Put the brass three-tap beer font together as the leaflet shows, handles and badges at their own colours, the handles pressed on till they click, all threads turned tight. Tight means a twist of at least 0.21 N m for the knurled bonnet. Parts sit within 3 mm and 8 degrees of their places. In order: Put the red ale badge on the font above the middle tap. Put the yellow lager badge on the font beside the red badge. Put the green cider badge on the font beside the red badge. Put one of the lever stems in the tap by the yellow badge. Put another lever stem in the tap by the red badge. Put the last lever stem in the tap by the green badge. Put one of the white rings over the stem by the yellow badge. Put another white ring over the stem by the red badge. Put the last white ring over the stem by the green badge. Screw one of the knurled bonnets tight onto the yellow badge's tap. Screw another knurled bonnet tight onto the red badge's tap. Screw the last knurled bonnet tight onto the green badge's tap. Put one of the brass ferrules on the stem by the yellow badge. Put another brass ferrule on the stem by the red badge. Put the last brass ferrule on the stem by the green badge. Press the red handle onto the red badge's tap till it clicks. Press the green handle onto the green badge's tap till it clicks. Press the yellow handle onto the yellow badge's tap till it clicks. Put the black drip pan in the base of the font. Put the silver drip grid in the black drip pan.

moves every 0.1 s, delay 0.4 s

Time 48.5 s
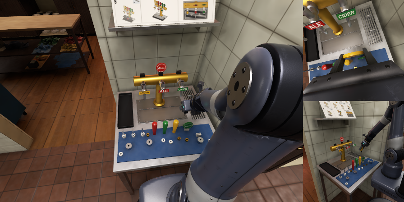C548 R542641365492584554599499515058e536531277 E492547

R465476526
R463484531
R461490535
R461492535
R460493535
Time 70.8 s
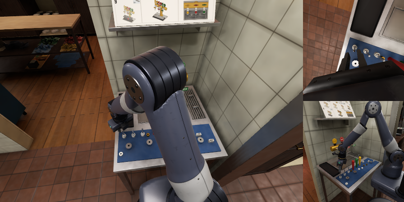C548 R458669346489599513574500567024e500545301 E492547

R500521503
R500516503
R500510501
R500504500
hold
hold
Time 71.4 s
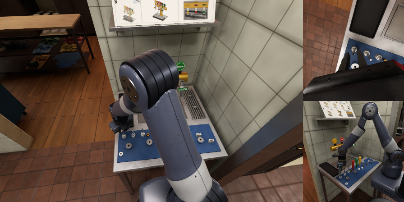C548 R457676348489599513574500567024e497548305 E492547

R501499499500500500482
hold
R501499500
hold
hold
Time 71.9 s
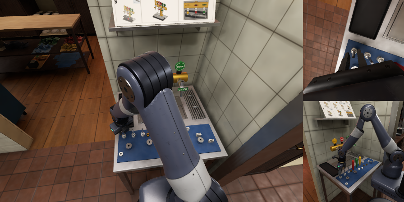C548 R457679348489599513574500567024e495550306 E492547

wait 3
R501493499
R502486500
R505476505500501501500
R508467510500503501500
R513460517500506500500
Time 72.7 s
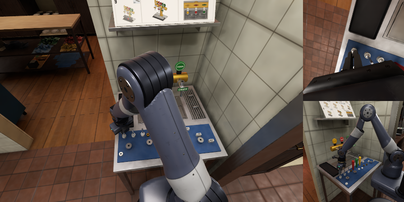C548 R457678348489599513574500567007e496550306 E492547

R517457522500507499500
R519456525500508500500
R520454526500509500500
R520455526500509500500
R519455526500508500500
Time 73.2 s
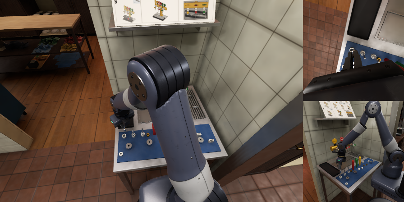C548 R460664352489598513577500564007e503544301 E492547

R519456525500508500500
R520455525501508500500
R520455526501509500500
R520455526500509499500
R520460527500508499500
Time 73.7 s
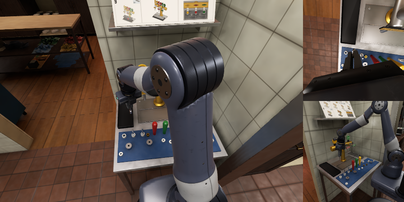C548 R470641366491599514586501551007e513539297 E492547

R520468527500508500500
R519483529500509500500
R517496530500508500500
R511503524500505500500
R505502514
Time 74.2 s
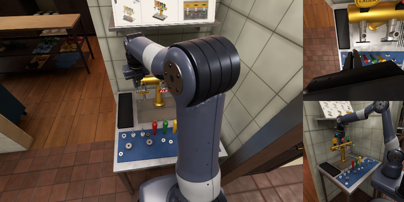C548 R481615382494599516593500536007e518538299 E492547

R501500506501501500500
hold
hold
hold
hold
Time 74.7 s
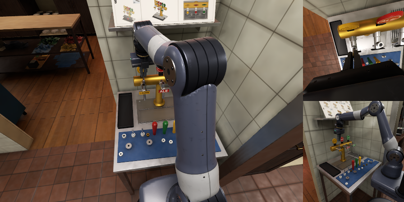C548 R486614394495599516596500526007e518542306 E492547

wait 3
R501502498
R501505498
R500507498
R500508498
R501507498
R501505499
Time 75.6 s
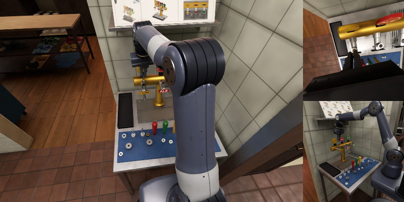C548 R486614394495598517597500526007e518542306 E492547

hold
hold
hold
R501501499
R501504499
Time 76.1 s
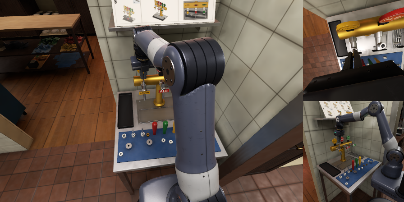C548 R486618394495598517597500526007e517542307 E492547

R501507499
R501508499
R501506499
R501503499
hold
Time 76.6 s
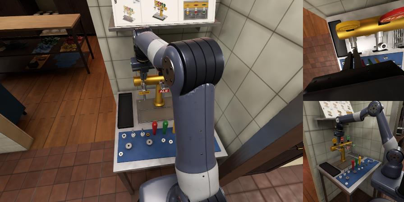C548 R486620394495598517597500526007e517542307 E492547

hold
hold
R501499499500500500517
hold
hold
hold
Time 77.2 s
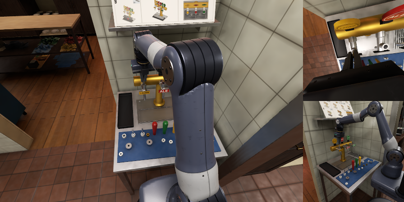C548 R486622394495598517597500526007e517543307 E492547

hold
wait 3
R502499493
R504499484
R504502473500498500500
R501509467500497500500
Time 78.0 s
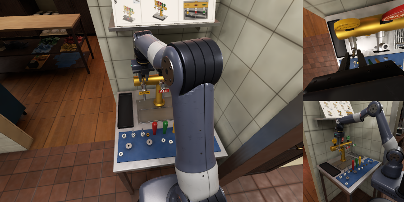C548 R486622394495599517597500526024e517543307 E492547

R494521465500494500500
R489532465500492500500
R486538466500491500500
R485540466500490500500
R485540466500490500500
